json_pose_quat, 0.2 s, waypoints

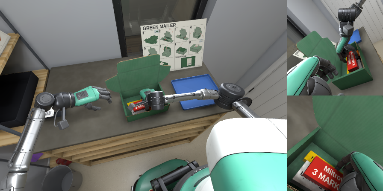R 503 32 52, 1 -1 -100, 100 -7 1, 30, tips 15 15 125, 15 76 125, 6 45 63, -10 43 56, -22 42 51. L 515 231 153, 6 -34 -94, -17 92 -34, 43, tips 15 -18 124, 21 -76 125, 4 -76 125, -12 -76 121, -27 -78 110. Base. Camera 175 176 679, 51 -21 -84, -38 -93 1
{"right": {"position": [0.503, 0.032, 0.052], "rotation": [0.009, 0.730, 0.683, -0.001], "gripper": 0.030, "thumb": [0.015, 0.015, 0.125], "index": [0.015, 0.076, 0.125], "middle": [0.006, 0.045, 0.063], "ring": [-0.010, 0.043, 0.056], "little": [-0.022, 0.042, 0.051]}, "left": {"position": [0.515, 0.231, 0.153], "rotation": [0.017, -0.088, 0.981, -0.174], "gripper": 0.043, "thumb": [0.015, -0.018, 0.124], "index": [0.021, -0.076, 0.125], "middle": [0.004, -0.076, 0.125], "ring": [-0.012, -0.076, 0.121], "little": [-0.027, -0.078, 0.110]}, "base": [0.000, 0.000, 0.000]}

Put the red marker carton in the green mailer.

{"right": {"position": [0.503, 0.032, 0.053], "gripper": 0.032, "thumb": [0.015, 0.014, 0.125], "index": [0.015, 0.078, 0.125], "ring": [-0.010, 0.041, 0.056], "little": [-0.021, 0.040, 0.052]}, "left": {"rotation": [0.015, -0.089, 0.981, -0.171], "thumb": [0.015, -0.019, 0.124]}}
